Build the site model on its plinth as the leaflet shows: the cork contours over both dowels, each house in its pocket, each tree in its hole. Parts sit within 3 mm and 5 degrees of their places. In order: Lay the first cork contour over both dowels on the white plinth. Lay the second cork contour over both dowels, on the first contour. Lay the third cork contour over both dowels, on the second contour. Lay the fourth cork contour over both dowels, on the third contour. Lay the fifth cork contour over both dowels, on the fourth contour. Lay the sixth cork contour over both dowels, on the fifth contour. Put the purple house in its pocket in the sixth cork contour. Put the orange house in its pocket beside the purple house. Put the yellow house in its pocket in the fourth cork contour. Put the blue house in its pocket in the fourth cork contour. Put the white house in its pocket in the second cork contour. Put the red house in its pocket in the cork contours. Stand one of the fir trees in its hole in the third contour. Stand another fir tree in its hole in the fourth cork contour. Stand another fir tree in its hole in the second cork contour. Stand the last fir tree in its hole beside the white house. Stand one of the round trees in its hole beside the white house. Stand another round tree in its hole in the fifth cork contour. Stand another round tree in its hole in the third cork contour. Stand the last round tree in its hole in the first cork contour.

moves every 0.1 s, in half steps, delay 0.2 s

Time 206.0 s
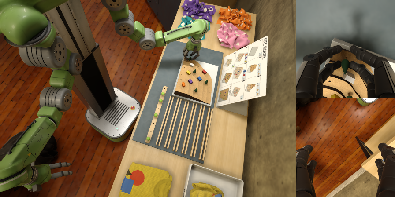C564 R403698257500600500591500541126t518426647i518574647m482574647r482426647e409661329 L575736446498600496600502503015t519516647i518485646m482484647r482515647e502692442

hold
hold
hold
L499498502
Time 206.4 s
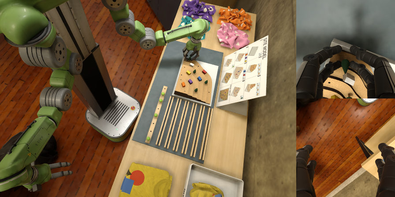C564 R403698257500600500591500541126t518426647i518574647m482574647r482426647e409661329 L575737446497600495600503503015t519516647i518485646m482485646r482516647e502692443

hold
Lt500505500i500494500m500496499r500503499
Lt500511500i500489500m500489499r500511499
Lt500512500i500488501m500485500r500515499
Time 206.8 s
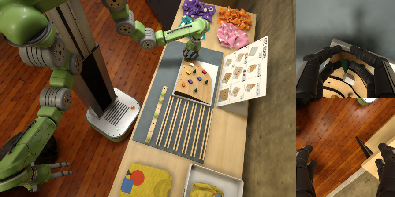C564 R403698257500600500591500541126t518426647i518574647m482574647r482426647e409661329 L576737447497600495600503503017t519517647i518484646m482484646r482516647e502692443

Li500491500m500490501r500510500
hold
hold
L497496501
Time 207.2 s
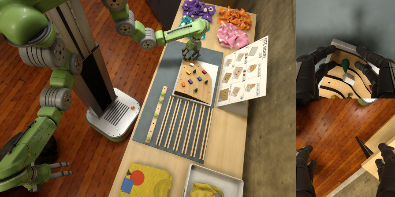C564 R403698257500600500591500541126t518426647i518574647m482574647r482426647e409661329 L576737447497600495600503503040t519528647i518472647m482471646r482528646e502692443

L497490501
L495476496500498500500
L491460490499498502500
L480444474499494504500
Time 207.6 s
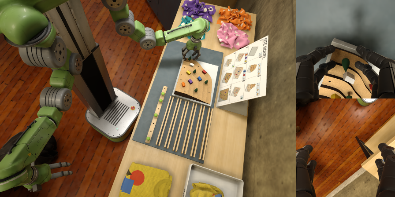C564 R403698257500600500591500541126t518426647i518574647m482574647r482426647e409661329 L575735446498600495600503503041t519529647i518471646m482471647r482528646e502691442

L463434453500490506500
L447434433501488509500
L434444417500484511500
L423460405500482513500
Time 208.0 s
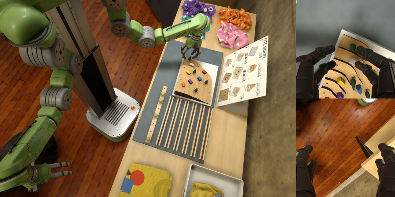C564 R403698257500600500591500541126t518426647i518574647m482574647r482426647e409661329 L569723437495600495599506509041t519529647i518471646m482471647r482528646e499684440

L420478397500480513500
L420496396499480515500
L418508395497478514500
L420520396497478514500
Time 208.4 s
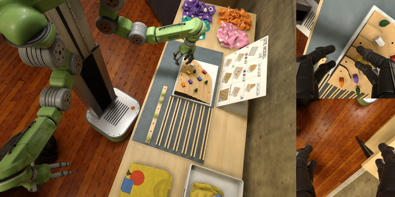C564 R403698257500600500591500541126t518426647i518574647m482574647r482426647e409661329 L553717417488599494596513523041t519529647i518471646m482471647r482528646e487675435

L421532398497480514500
L427548406495482513500
L433566415495482513500
L442572429496484511500
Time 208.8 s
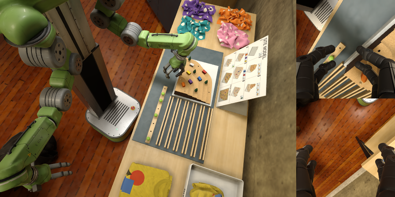C564 R403698257500600500591500541126t518426647i518574647m482574647r482426647e409661329 L537723396480598491591522536041t519529647i518471646m482471647r482528646e480675433

L456566444497488508500
L472550465497492503500
L484532484
L493516495
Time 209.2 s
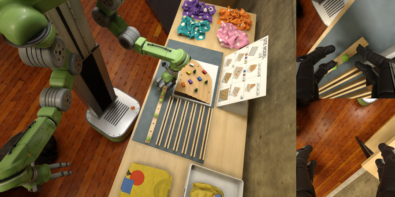C564 R403698257500600500591500541126t518426647i518574647m482574647r482426647e409661329 L527736384476596488586527543041t519529647i518471646m482471647r482528646e477681432

hold
hold
Le503472499
Le503472499
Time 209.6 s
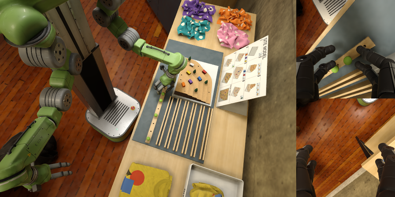C564 R403698257500600500591500541126t518426647i518574647m482574647r482426647e409661329 L526738383476596488586527544041t519529647i518471646m482471647r482528646e477682432

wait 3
Le503478499
L499500504
hold
Le503478499
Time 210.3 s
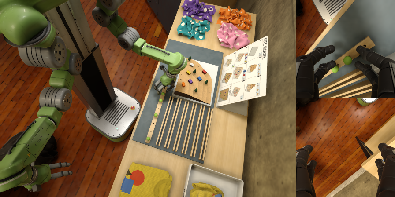C564 R403698257500600500591500541126t518426647i518574647m482574647r482426647e409661329 L526738383476596487586527544041t519529647i518471646m482471647r482528646e477681432

Le502482501
hold
Lt500497500i500502500m500503500r500498500
L502508501t500491500i500508500m500508500r500492500
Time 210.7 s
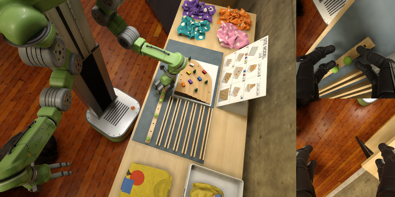C564 R403698257500600500591500541126t518426647i518574647m482574647r482426647e409661329 L526738383476596488586527544041t519529647i518471646m482471647r482528646e477679432

L503514499t500489500i500512500m500512500r500489500
L500518500t500497499i500505499m500505499r500495499
L499518502t500498500i500501500m500501500r500499500
L499512504t500498500i500503500m500503500r500497500
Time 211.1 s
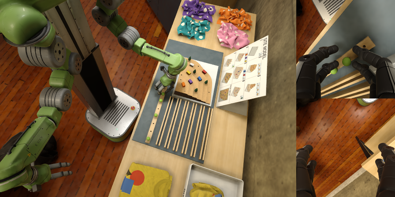C564 R403698257500600500591500541126t518426647i518574647m482574647r482426647e409661329 L527741383475596487586528544023t519519647i518480646m482480647r482520646e477680432

L499506504t500496499i500505499m500505499r500496499
L499502502t500498500i500501500m500501500r500499500
Lt500499500i500501500m500501500r500499500
Lt500497499i500503499m500504499r500497499
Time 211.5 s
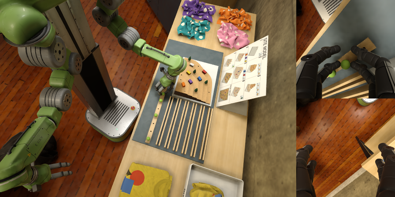C564 R403698257500600500591500541126t518426647i518574647m482574647r482426647e409661329 L527743383476596487586527544018t519517646i518483646m482483646r482518646e477681432

Lt500497499i500504499r500496499
hold
Lm500504499
L499496502
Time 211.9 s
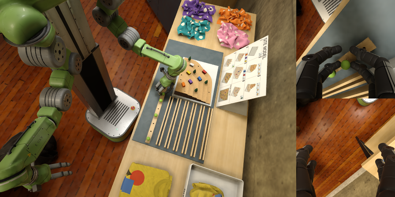C564 R403698257500600500591500541126t518426647i518574647m482574647r482426647e409661329 L527743383476596487586527544013t519514645i518485645m482483646r482517646e477681432

L499494502t500503501i500497501m500500501r500499501
L499490502
L499490502t500502501
L499488502i500499501
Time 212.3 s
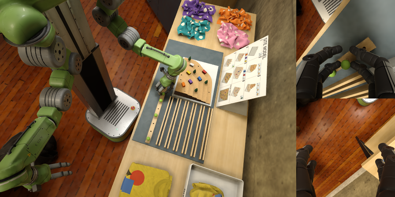C564 R403698257500600500591500541126t518426647i518574647m482574647r482426647e409661329 L527742383476596487586527544016t519516646i518484646m482482647r482518647e477680432

L499488504
L499486504m500501499
L499482502r500498500
L506472506m500502499
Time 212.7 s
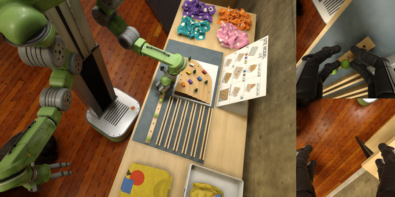C564 R403698257500600500591500541126t518426647i518574647m482574647r482426647e409661329 L527739383476596487586527544018t519517646i518483647m482482647r482518647e477679432

L514460515
L534446531499502502500
L551438548
L572438566500502500500
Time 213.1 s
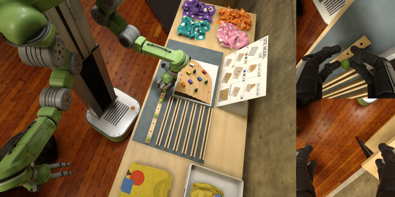C564 R403698257500600500591500541126t518426647i518574647m482574647r482426647e409661329 L530732385475596487586528543018t519517646i518483647m482482647r482517647e479676432

L587446577500504500500r500498499
L595462586m500503499
L600474590500504500500
L602484591501504498500
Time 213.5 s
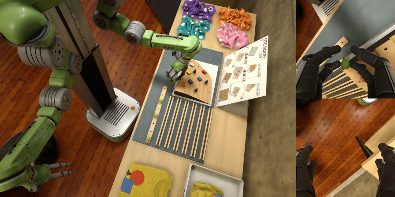C564 R403698257500600500591500541126t518426647i518574647m482574647r482426647e409661329 L547721400474596487586529541018t519517646i518483647m482482647r482517647e490668431

L603492592501506498500
L602504591
L598514588501504498500
L592530583501504498500
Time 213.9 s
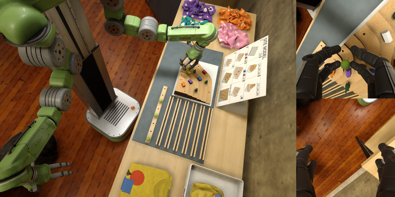C564 R403698257500600500591500541126t518426647i518574647m482574647r482426647e409661329 L568719418473596487588529538018t519517646i518483647m482483647r482517647e509664434

L584542574501504498500e582482527
L567548557m500503500
L547544540
L522534521r500497499
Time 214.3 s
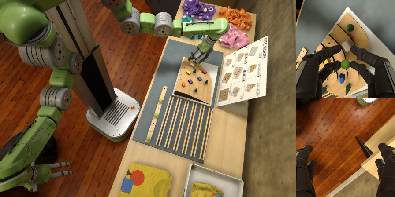C564 R403698257500600500591500541126t518426647i518574647m482574647r482426647e409661329 L586727433472595488588531536018t519517647i518483647m482483647r482517647e526661440

L508518507501502496500m500503499
L500508500
L498502499
hold
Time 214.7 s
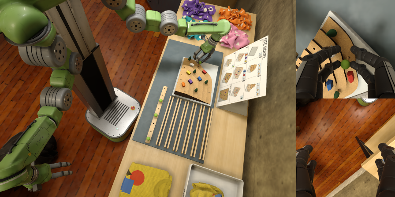C564 R403698257500600500591500541126t518426647i518574647m482574647r482426647e409661329 L589731436473596488589530535018t519517647i518483647m482483647r482517647e530662441

hold
hold
Lm500503498
L498500499
L497500497
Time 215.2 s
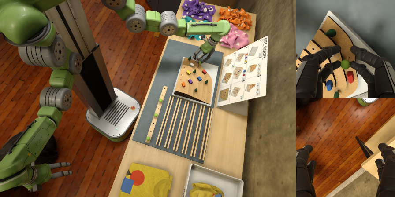C564 R403698257500600500591500541126t518426647i518574647m482574647r482426647e409661329 L589732436473596489589529535018t519517647i518483647m482483647r482517647e529662441

Lr500497498
hold
L497498501
Lr500497499
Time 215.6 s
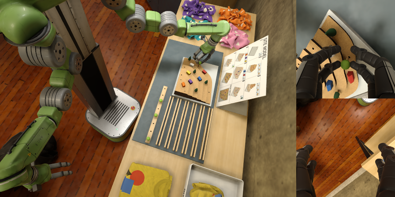C564 R403698257500600500591500541126t518426647i518574647m482574647r482426647e409661329 L589732436473596489589529535018t519517647i518483647m482483646r482517646e529663441

Lm500503500
L497500501501500498500r500497500
L497502501500500494500
L498504499500500494500m500504499
